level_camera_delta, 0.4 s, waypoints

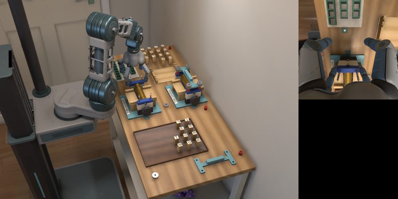R -78 1039 1317, -2 100 6, 89 4 -46, 120, tips 0 -73 158, 72 0 158, 0 67 158, -67 0 158. Base. Camera 1141, 0 68 74, 100 0 0

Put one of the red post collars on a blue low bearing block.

R500489500500500500485t500511500i489500500m500492500r508500500 B500500500
